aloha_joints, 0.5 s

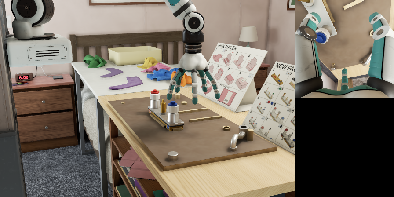R joints 23 42 100 1 38 54, 567 -210 155, 1 0 -100, 22 -98 0, 158, tips 0 -88 147, 84 -27 147, 52 71 147, -52 71 147, -84 -27 147. Torso joints 836. Base. Camera 4 -1258 457, 34 91 -26, 93 -35 -2
[0.398, 0.740, 1.739, 0.012, 0.658, 0.940, 1.00, 0.000, -0.088, 0.147, 0.084, -0.027, 0.147, 0.052, 0.071, 0.147, -0.052, 0.071, 0.147, -0.084, -0.027, 0.147, 0.836, 0.000, 0.000, 0.000]

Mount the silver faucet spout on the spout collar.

[0.494, 0.976, 1.387, 0.100, 0.742, 0.678, 0.79, 0.000, -0.073, 0.147, 0.065, -0.021, 0.147, 0.040, 0.056, 0.147, -0.040, 0.055, 0.147, -0.065, -0.021, 0.147, 0.836, 0.000, 0.000, 0.000]
